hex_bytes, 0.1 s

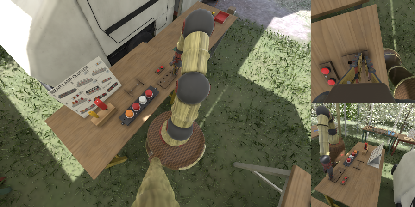R 189 857 681, 0 100 -1, 62 -1 -78, 8. Base. Camera 897, 0 92 39, 100 0 0

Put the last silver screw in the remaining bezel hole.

8097FB78D800800800FFF800800800
